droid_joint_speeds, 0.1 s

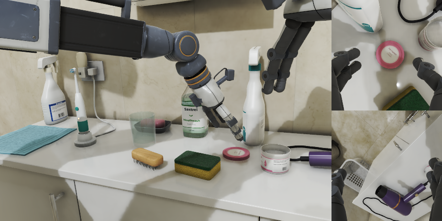R joints -10 98 184 0 -98 -80, 641 -68 234, 0 0 -100, 0 100 0, 126, tips 0 -75 146, 12 74 147, -12 74 147. L joints 7 79 134 3 -48 75, 714 246 80, 51 2 -86, -8 -99 -8, 84, tips 0 51 145, 12 -50 147, -12 -50 147. Torso joints 690. Camera 344 -325 315, 33 91 -26, 93 -35 -7

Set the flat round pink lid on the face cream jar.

[0.00, 0.00, 0.001, 0.00, 0.00, 0.00, 0.00, 0.000, 0.000, 0.000, 0.000, 0.000, 0.000, 0.000, 0.000, 0.000, -0.02, -0.06, 0.022, -0.01, 0.06, 0.02, 0.33, 0.000, 0.000, 0.000, 0.000, 0.000, 0.000, 0.000, 0.000, 0.000, -0.001]
